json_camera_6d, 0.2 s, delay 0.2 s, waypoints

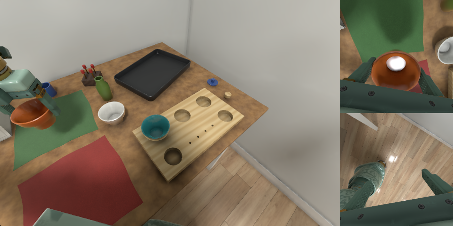R 505 97 148, 0 62 78, 98 15 -12, 110. L -368 0 384, 0 63 78, 99 -13 10, 89. Base. Head 11 51. Camera 442, 0 -62 -78
{"right": {"position": [0.505, 0.097, 0.148], "rotation": [0.197, -0.766, 0.611, 0.980, 0.153, -0.124], "gripper": 0.110}, "left": {"position": [-0.368, 0.000, 0.384], "rotation": [-0.163, -0.768, 0.619, 0.987, -0.125, 0.104], "gripper": 0.089}, "base": [0.000, 0.000, 0.000], "head": [0.199, 0.899]}

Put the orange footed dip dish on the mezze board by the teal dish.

{"right": {"position": [0.505, 0.097, 0.148], "rotation": [0.197, -0.767, 0.611, 0.980, 0.154, -0.123], "gripper": 0.110}, "left": {"position": [-0.288, -0.020, 0.399], "rotation": [0.015, -0.778, 0.628, 1.000, 0.011, -0.011], "gripper": 0.085}, "base": [0.000, 0.000, -0.001], "head": [0.199, 0.899]}
